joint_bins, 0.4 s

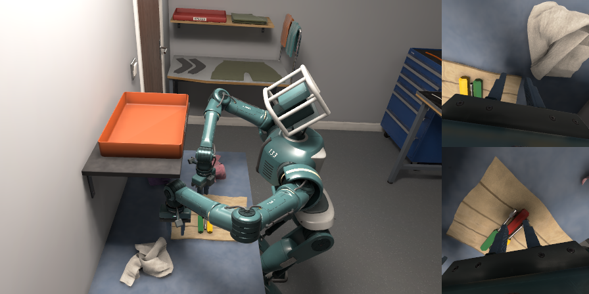R joints 116 3 -114 97 -65 66 117, 390 47 74, 1 0 -100, -57 -82 -1, 32. L joints 108 48 -113 97 -80 80 -44, 487 253 69, 1 1 -100, 100 0 1, 38. Torso joints 252. Base. Camera 387 1086 1028, -5 -83 -56, -100 2 6

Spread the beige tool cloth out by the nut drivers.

122 136 133 129 120 135 67 79 128 128 128 128 128 128 128 88 128 128 128 128
